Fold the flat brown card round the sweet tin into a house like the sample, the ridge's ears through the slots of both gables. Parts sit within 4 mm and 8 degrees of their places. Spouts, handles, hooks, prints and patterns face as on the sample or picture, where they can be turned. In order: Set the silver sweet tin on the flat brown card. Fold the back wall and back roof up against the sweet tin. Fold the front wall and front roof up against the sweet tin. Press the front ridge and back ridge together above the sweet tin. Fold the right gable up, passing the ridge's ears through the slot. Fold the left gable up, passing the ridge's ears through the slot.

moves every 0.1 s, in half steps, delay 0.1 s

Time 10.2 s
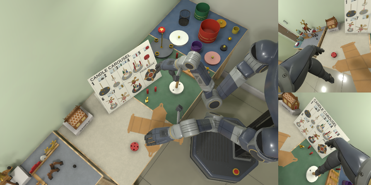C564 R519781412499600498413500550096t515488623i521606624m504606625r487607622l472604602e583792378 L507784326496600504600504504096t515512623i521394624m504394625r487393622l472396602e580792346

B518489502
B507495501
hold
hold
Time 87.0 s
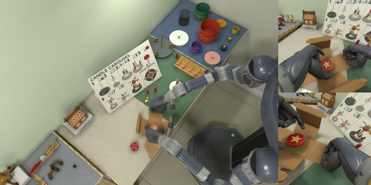C564 R509842378493594467401499517000t518536605i519558606m507543573r490540564l478539559e609803426 L504829349509581558599500485049t515497624i515410625m506456574r490460566l479461559e581810264

L500526500
L500514500
hold
L502498500
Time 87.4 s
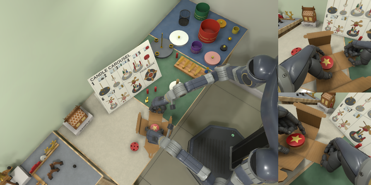C564 R509842378493594467401499517000t518536605i519558606m507543573r490540564l478539559e609803426 L504835350509581559599500485049t515497624i515410625m506456574r490460566l479461559e584811265

hold
Lt500494500i500505500
hold
Li500505500
Lt500495500i500505500
Lt500495500i500505500
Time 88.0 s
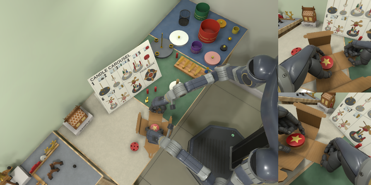C564 R509842378493594467401499517000t518536605i519558606m507543573r490540564l478539559e609803426 L504834350509581558599500485041t515491624i515414625m506456574r490460566l479461559e584811265

Li500505500
Lt500496500i500505500
Lt500497500i500505500
Lt501500500i500501500
Lt501493499i501507499m500500499r500499499l500500499
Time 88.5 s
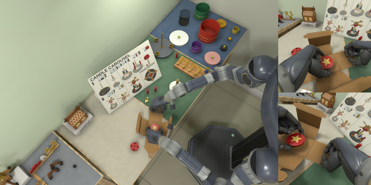C564 R509842378493594467401499517000t518536605i519558606m507543573r490540564l478539559e609803426 L504834350509581558599500485034t515487624i515420625m506456574r490460566l479461559e584811265

Lt501486498i501513498m500500497r500500497l500500497
Lt500482498i501517498l501500497
Li501516498m500500497r500500497
Lt501482497i502518497m500500497r500500497l501499498
